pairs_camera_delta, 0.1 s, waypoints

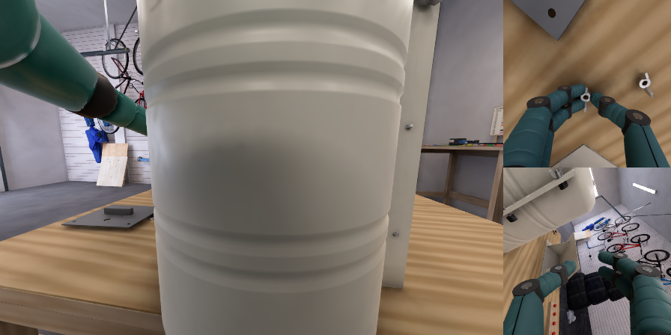R 432 -217 253, -80 -7 59, 21 -96 17, 29, tips 0 -24 145, 12 23 146, -12 23 146. L -270 123 658, 1 99 14, -54 -11 83, 5, tips 0 12 145, 12 -10 146, -12 -10 147. Base. Head 34 7. Camera 845, 0 -99 -13

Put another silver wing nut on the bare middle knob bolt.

R: position x=-1 y=+0 z=+0 grip=-1 thumb thumb_x=+0 thumb_y=+0 thumb_z=+0 index index_x=+0 index_y=+0 index_z=+0 middle middle_x=+0 middle_y=+0 middle_z=+0 | L: position x=-1 y=-20 z=-2 rotation rx=+0.2 ry=+0.0 rz=+0.1 grip=-5 thumb thumb_x=+0 thumb_y=-6 thumb_z=-2 index index_x=+0 index_y=+3 index_z=-1 middle middle_x=+0 middle_y=+3 middle_z=-1 | base forward=+0 left=+0 turn_left=+0.0 | head pan=-0.1 tilt=+0.0
